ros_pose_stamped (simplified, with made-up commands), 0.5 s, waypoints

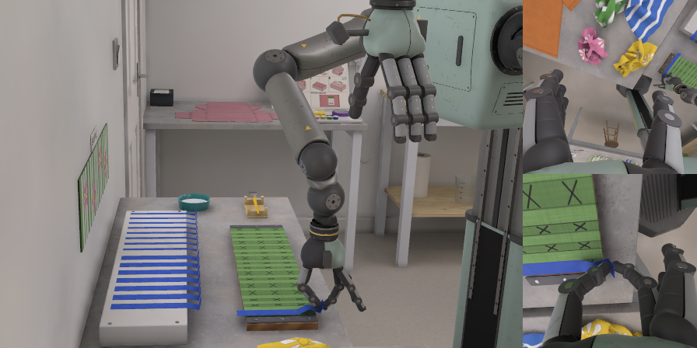R 397 13 41, 0 1 -100, -95 31 0, 0, tips 0 -7 143, 23 80 144, 0 9 147, -23 84 143. L 548 425 527, 0 0 -100, 0 -100 0, 126, tips 0 76 145, 23 -74 147, 0 -74 147, -23 -74 147. Base. Camera 1093 1246 720, -39 -88 -27, -92 40 3
right_pose: {position: {x: 0.3969, y: 0.0132, z: 0.0411}, orientation: {x: -0.589, y: 0.808, z: 0.004, w: 0.002}}
right_gripper: {position: 0.0000}
right_thumb: {thumb_x: 0.0000, thumb_y: -0.0071, thumb_z: 0.1429}
right_index: {index_x: 0.0230, index_y: 0.0802, index_z: 0.1444}
right_middle: {middle_x: 0.0000, middle_y: 0.0095, middle_z: 0.1474}
right_ring: {ring_x: -0.0230, ring_y: 0.0840, ring_z: 0.1431}
left_pose: {position: {x: 0.5476, y: 0.4249, z: 0.5272}, orientation: {x: 1.000, y: -0.001, z: -0.001, w: 0.001}}
left_gripper: {position: 0.1261}
left_thumb: {thumb_x: 0.0000, thumb_y: 0.0757, thumb_z: 0.1449}
left_index: {index_x: 0.0230, index_y: -0.0741, index_z: 0.1465}
left_middle: {middle_x: 0.0000, middle_y: -0.0741, middle_z: 0.1465}
left_ring: {ring_x: -0.0230, ring_y: -0.0741, ring_z: 0.1465}
base: {forward: 0.0000, left: 0.0000, turn_left: 0.000}

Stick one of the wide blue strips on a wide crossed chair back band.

right_pose: {position: {x: 0.3982, y: 0.0136, z: 0.0377}, orientation: {x: -0.589, y: 0.808, z: 0.004, w: 0.002}}
right_gripper: {position: 0.0265}
right_thumb: {thumb_x: 0.0000, thumb_y: -0.0253, thumb_z: 0.1450}
right_index: {index_x: 0.0230, index_y: 0.0981, index_z: 0.1329}
right_middle: {middle_x: 0.0000, middle_y: 0.0192, middle_z: 0.1461}
right_ring: {ring_x: -0.0230, ring_y: 0.0973, ring_z: 0.1341}
left_pose: {position: {x: 0.5475, y: 0.4249, z: 0.5273}, orientation: {x: 1.000, y: -0.001, z: 0.000, w: 0.000}}
